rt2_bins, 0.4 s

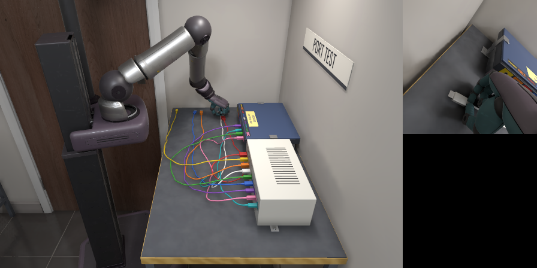R 531 239 -4, 0 0 -100, 96 -27 0, 0, tips 17 38 105, 19 52 107, 7 44 67, -9 40 60, -21 40 54. Base. Camera 104 -1018 710, 21 82 -52, 97 -26 -1

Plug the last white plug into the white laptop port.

0 118 118 154 129 126 97 254 128 128 128 128 128 128 128 128 125 128 128 126 128 129 126 128 128 128
